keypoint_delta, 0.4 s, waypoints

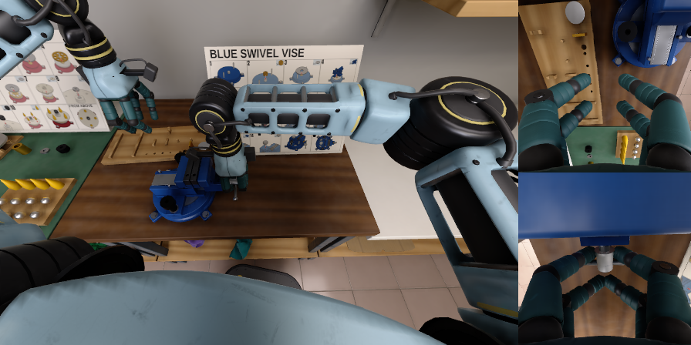R -54 389 234, 6 100 0, 0 0 100, 16, tips 19 -16 130, 19 16 130, -19 6 127, -19 -6 127. L -278 275 332, 0 100 0, 1 0 -100, 30, tips 19 23 131, 19 -23 131, -19 -23 131, -19 23 131. Base. Camera 455, 0 83 56, 100 0 0

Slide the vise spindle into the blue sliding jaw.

R500500500500500484500500517t500490500i500510500m500516503r500485503 L500500500500500505500500496i500500500m500500500r500500500 B500500500
